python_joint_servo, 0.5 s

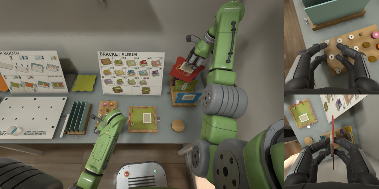R joints 18 16 88 13 78 -153 75, 571 -297 320, 9 20 -98, 92 -39 0, 2, tips 18 -8 145, 18 10 146, -18 10 146, -18 -8 146. L joints -24 -34 39 94 8 -121 -145, 382 214 46, 23 50 -84, 91 -42 -1, 23, tips 18 20 147, 18 -20 146, -18 -20 147, -18 20 147. Torso joints 760. Base. Head -5 57. Camera 103 -7 793, 54 -5 -84, -9 -100 0
right.servo_j([0.310, 0.285, 1.534, 0.219, 1.366, -2.670, 1.317])
right.gripper.move(0.002)
right.move_thumb(0.018, -0.008, 0.145)
right.move_index(0.018, 0.010, 0.146)
right.move_middle(-0.018, 0.010, 0.146)
right.move_ring(-0.018, -0.008, 0.146)
left.servo_j([-0.417, -0.588, 0.689, 1.635, 0.137, -2.103, -2.530])
left.gripper.move(0.023)
left.move_thumb(0.018, 0.020, 0.147)
left.move_index(0.018, -0.020, 0.146)
left.move_middle(-0.018, -0.020, 0.147)
left.move_ring(-0.018, 0.020, 0.147)
torso.move(0.760)
base.move(0.000, 0.000, 0.000)
head.move(-0.088, 0.994)

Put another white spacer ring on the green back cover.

right.gripper.move(0.000)
right.move_thumb(0.018, 0.011, 0.135)
right.move_index(0.018, -0.019, 0.129)
right.move_middle(-0.018, -0.022, 0.127)
right.move_ring(-0.018, 0.022, 0.128)
left.servo_j([-0.415, -0.579, 0.666, 1.618, 0.115, -2.060, -2.539])
left.gripper.move(0.009)
left.move_thumb(0.018, 0.011, 0.145)
left.move_index(0.018, -0.011, 0.145)
left.move_middle(-0.018, -0.010, 0.145)
left.move_ring(-0.018, 0.010, 0.145)
